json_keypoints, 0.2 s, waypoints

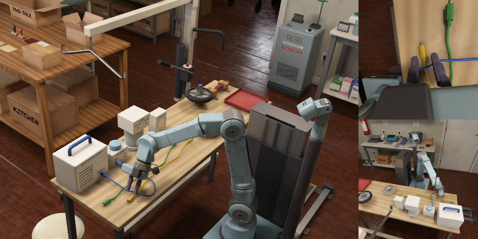R 394 -315 48, 52 8 -85, 15 -99 0, 24. Base. Camera 1273 533 1174, -67 -50 -54, -62 78 6
{"arm": {"points": [332.0, -324.2, 149.8, 391.2, -292.9, 47.8, 397.7, -336.8, 47.7]}, "base": [0.0, 0.0, 0.000]}

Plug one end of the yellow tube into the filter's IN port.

{"arm": {"points": [339.1, -323.9, 129.4, 398.3, -290.8, 28.0, 405.2, -334.6, 27.4]}, "base": [0.1, 0.0, 0.000]}
